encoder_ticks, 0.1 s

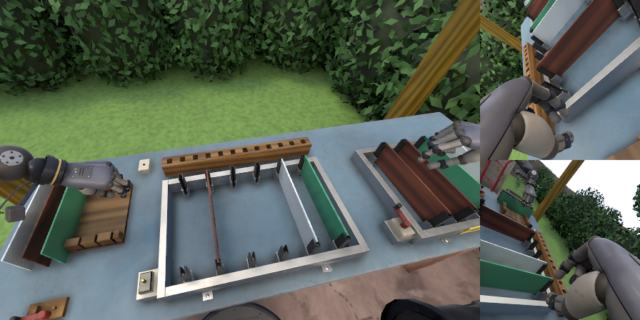R joints -4 62 34 77 124 -103 -76, 384 -499 276, 18 47 -87, 32 81 50, 10, tips 15 29 125, 15 65 125, 6 43 74, -10 41 66, -21 39 60. L joints 67 73 -83 100 121 -52 -81, 478 290 152, 18 -8 -98, -4 99 -9, 18, tips 15 -30 124, 23 -63 126, 6 -63 125, -10 -40 66, -21 -39 59. Torso joints 752. Base. Camera 127 -10 659, 64 -9 -76, -13 -99 0
2001,2756,2432,2921,3464,871,1188,10,15,29,125,15,65,125,6,43,74,-10,41,66,-21,39,60,2811,2877,1108,3187,3423,1455,1128,18,15,-30,124,23,-63,126,6,-63,125,-10,-40,66,-21,-39,59,752,0,0,2048

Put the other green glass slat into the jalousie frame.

2001,2757,2431,2920,3464,871,1188,10,15,29,124,15,64,125,6,43,74,-10,41,66,-21,39,60,2790,2898,1136,3102,3478,1388,1026,18,14,-30,124,23,-63,126,6,-64,125,-10,-40,66,-21,-39,59,752,0,0,2048
